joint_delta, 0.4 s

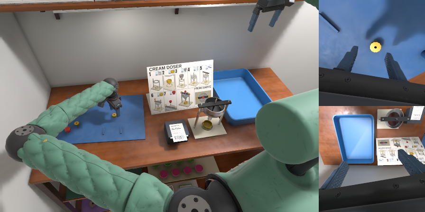R joints 128 66 -93 114 -62 112 -127, 584 -377 599, 0 0 -100, 0 100 0, 110. L joints 89 45 -107 94 87 -72 -24, 822 266 59, -1 0 -100, 96 28 0, 60. Torso joints 720. Base. Camera 16 380 1004, 59 -30 -75, -41 -91 4

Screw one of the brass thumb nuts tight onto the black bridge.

R504497502495503505500500 L508502488495505512498500 T493 B500500500
